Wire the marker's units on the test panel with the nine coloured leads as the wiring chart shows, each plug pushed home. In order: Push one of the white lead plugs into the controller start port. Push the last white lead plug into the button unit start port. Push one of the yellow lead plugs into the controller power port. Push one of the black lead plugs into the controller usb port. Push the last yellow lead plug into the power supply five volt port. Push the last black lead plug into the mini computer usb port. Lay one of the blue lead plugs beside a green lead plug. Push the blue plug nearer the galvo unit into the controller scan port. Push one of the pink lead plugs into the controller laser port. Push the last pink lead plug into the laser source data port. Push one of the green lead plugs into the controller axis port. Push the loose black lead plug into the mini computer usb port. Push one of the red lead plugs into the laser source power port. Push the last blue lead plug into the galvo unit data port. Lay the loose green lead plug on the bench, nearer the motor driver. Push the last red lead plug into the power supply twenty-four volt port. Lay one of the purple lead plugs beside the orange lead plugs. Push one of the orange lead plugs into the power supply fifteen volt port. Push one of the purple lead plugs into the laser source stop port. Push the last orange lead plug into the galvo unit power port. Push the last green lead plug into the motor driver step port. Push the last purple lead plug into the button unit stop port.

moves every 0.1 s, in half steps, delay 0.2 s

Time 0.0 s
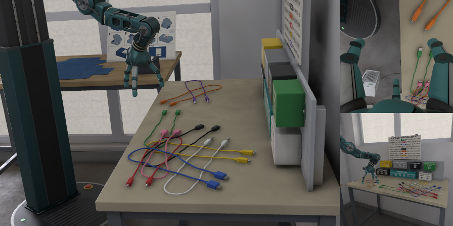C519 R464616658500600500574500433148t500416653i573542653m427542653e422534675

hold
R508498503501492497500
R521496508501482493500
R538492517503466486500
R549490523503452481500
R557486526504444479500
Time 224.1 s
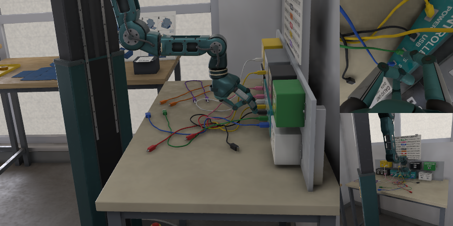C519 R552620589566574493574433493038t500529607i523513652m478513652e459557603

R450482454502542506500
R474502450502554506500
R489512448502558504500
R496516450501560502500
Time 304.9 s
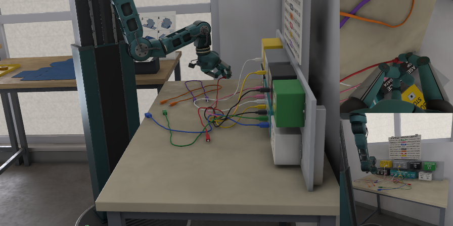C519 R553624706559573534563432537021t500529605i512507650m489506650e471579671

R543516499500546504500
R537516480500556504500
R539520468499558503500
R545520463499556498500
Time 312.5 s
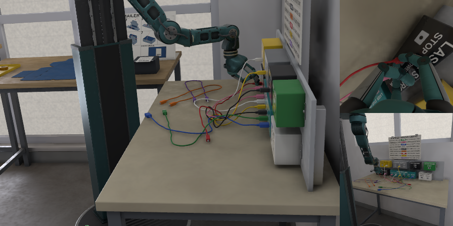C519 R580631694567574492573433493021t500529605i513507650m489506649e492568677

hold
Rt500500499i499500497m500500497
Ri509505498m491505498
hold
R500500500t500500501i509505498m491505498
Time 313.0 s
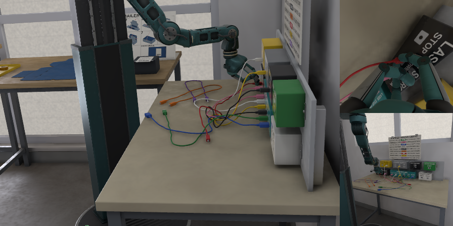C519 R580631694567574492573432493023t500529604i514508649m488507648e492568677

Rt500500502i508504502m491505502
Ri503502504m495503505
R498500501i499499504m500500504
Rt500500501i498499503m502499504
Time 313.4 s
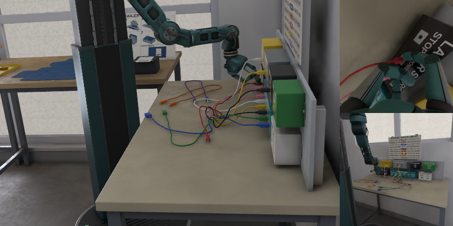C519 R581631694567573492573432493039t500529605i524514648m477513647e492568677

Ri498499502m502499502
hold
hold
R486484502
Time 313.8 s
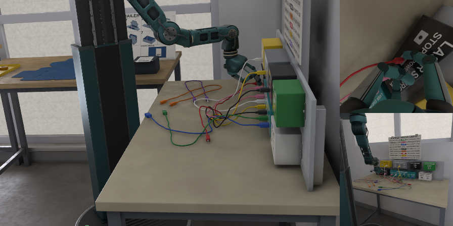C519 R580631694567573492573432493038t500529607i523513653m478513652e492568677

R470466506500498500500
R439456515501492502500
R412456522501484502500
R393466528500470504500
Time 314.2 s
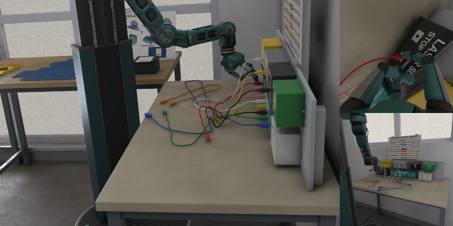C519 R574625695567574494574433494037t500529607i522513653m478513652e486572676

R387480531501456506500
R392494527501444506500
R400506521500440504500
R409510517499438503500
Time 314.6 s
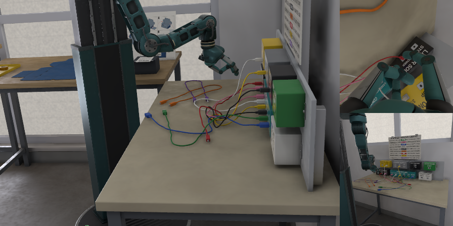C519 R551620701564576513574435516037t500529607i522513653m478513652e468579671

R412510513500438500500
R416510512500438500500
R416510512500438500500
R418508511500438500500
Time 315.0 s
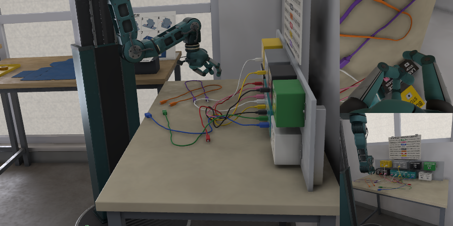C519 R532622705551577539561436547037t500529607i522513653m478513652e454582666

R420506512500438500500
R423506513500438500500
R424506515500438500500
R422506516501438502500
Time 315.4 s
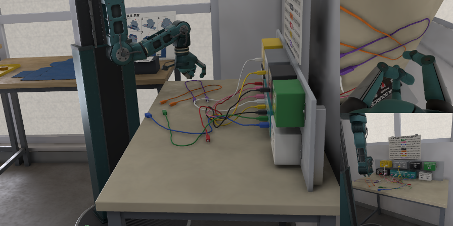C519 R514624708529577558534436569037t500529607i522513653m478513652e444582661

R422504516501438502500
R422506516500438500500
R423506518500438500500
R424506520500438500500
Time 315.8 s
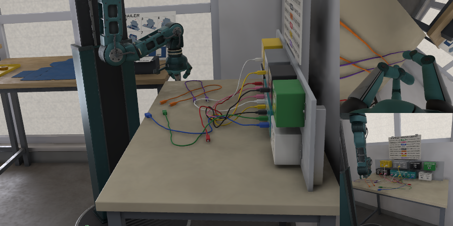C519 R497625711500577564501436577037t500529607i522513653m478513652e439581658

R425504519500440500500
R439504515500452500500
R457502512501466502500
R478502505501482502500
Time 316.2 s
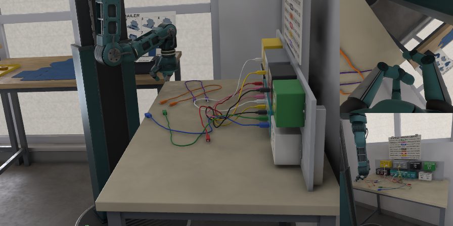C519 R481626714475577559469436570037t500529607i522513653m478513652e437581655

hold
R500500500
hold
R500498500
R500490500e499490498
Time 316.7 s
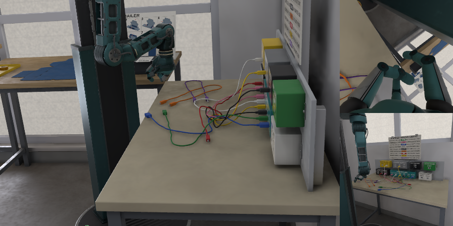C519 R478626715470577557464436568037t500529607i522513653m478513652e437581655

R500476500e499474498
R500464500e500462500
R500466500e500464500
R500478500e500476500
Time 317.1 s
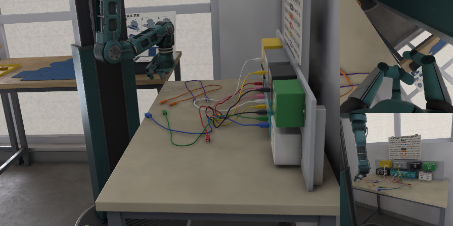C519 R478621715470576557464436568037t500529607i522513653m478513652e437577655

hold
hold
hold
hold
